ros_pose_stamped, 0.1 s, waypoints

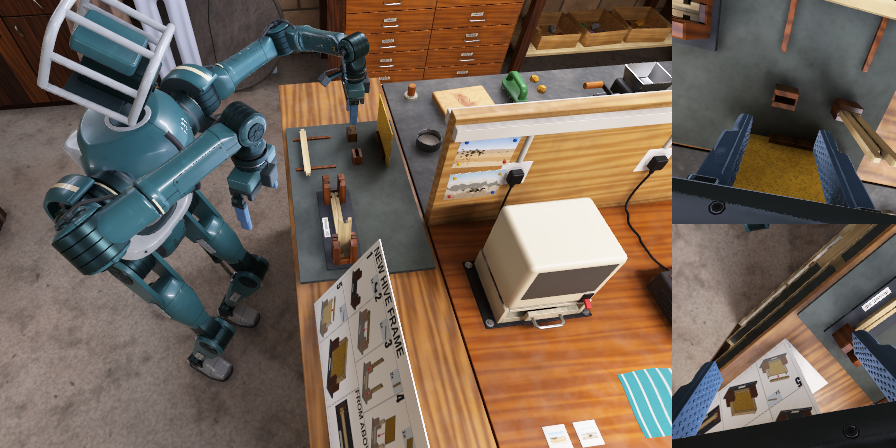R 388 -80 334, 0 0 -100, 0 100 0, 110. L 425 405 211, 0 0 -100, -47 88 0, 53. Base. Camera 745 -588 1045, -21 57 -79, 94 35 0
right_pose: {position: {x: 0.3884, y: -0.0800, z: 0.3340}, orientation: {x: 0.000, y: -1.000, z: -0.001, w: 0.000}}
right_gripper: {position: 0.1100}
left_pose: {position: {x: 0.4253, y: 0.4048, z: 0.2108}, orientation: {x: -0.243, y: 0.970, z: -0.002, w: 0.000}}
left_gripper: {position: 0.0527}
base: {forward: 0.0000, left: 0.0000, turn_left: 0.000}

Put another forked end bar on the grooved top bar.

right_pose: {position: {x: 0.3881, y: -0.0794, z: 0.3340}, orientation: {x: 0.000, y: -1.000, z: 0.000, w: 0.000}}
left_pose: {position: {x: 0.4112, y: 0.4547, z: 0.2108}, orientation: {x: -0.245, y: 0.969, z: 0.001, w: -0.001}}
base: {forward: 0.0006, left: -0.0002, turn_left: 0.000}
